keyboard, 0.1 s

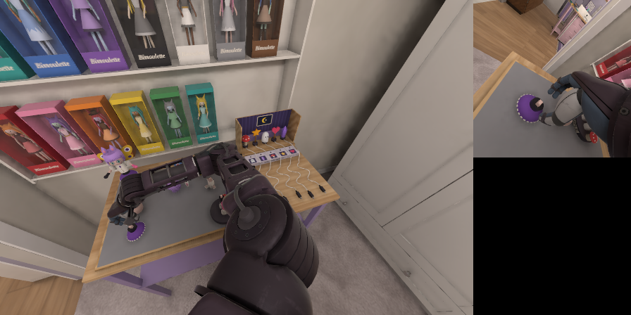R -381 542 237, 0 100 0, -100 0 -5, 39, tips 13 13 105, 20 65 105, 5 65 105, -9 34 56, -18 33 50. Base. Head -68 43. Camera 1423, -1 70 71, 100 1 0

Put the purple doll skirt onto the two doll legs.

> d1 f4 s4 x6 thumb 0 4 0 index 0 -4 0 middle 0 -4 0
